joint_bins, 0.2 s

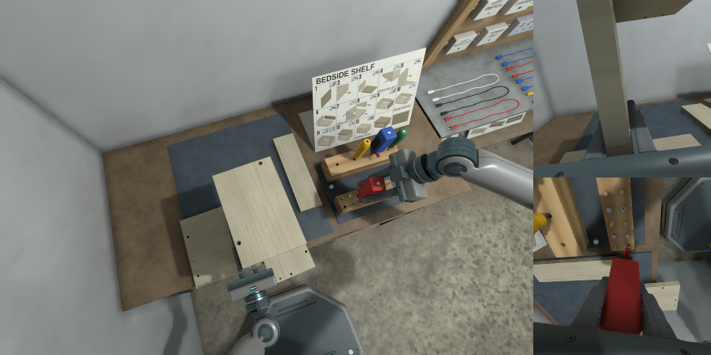R joints 40 61 -51 115 82 -68 -32, 524 -265 1055, 12 46 -88, -97 26 0, 42. L joints -1 28 -55 115 105 59 88, 526 131 1030, 100 0 1, 0 -100 -1, 18. Torso joints 930. Base. Camera 394 89 1810, 33 -11 -94, -32 -95 0

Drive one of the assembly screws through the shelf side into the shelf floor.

130 129 129 130 130 125 130 63 128 128 128 128 128 128 128 0 128 128 128 128
